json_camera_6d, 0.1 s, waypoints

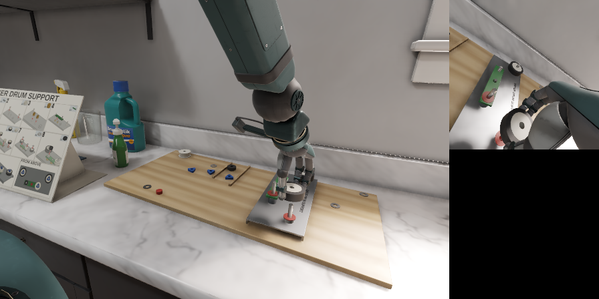R 148 86 526, -3 94 34, 73 -21 65, 51, tips 15 12 124, 24 79 125, 6 79 125. Base. Camera 362, 3 -94 -34
{"arm": {"position": [0.148, 0.086, 0.526], "rotation": [-0.679, -0.269, 0.683, 0.733, -0.209, 0.647], "gripper": 0.051, "thumb": [0.015, 0.012, 0.124], "index": [0.024, 0.079, 0.125], "middle": [0.006, 0.079, 0.125]}, "base": [0.000, 0.000, 0.000]}

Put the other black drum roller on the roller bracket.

{"arm": {"position": [0.150, 0.103, 0.528], "rotation": [-0.685, -0.267, 0.678, 0.728, -0.209, 0.653], "gripper": 0.037, "thumb": [0.015, 0.022, 0.123], "index": [0.023, 0.074, 0.125], "middle": [0.006, 0.074, 0.125]}, "base": [0.000, 0.000, -0.001]}
